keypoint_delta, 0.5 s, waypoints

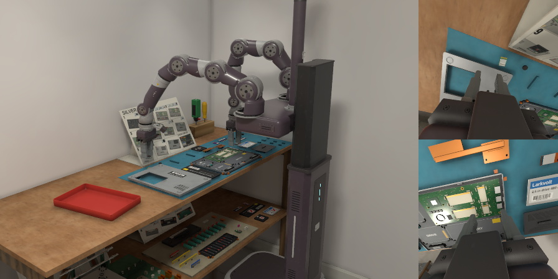R 133 717 2258, 1 100 -1, 62 0 79, 55. L -296 694 2001, -1 100 0, 48 0 88, 34. Base. Camera 785, 0 30 95, 100 0 0

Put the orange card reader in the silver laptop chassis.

R525515680499500501499501501 L501500500 B500500500
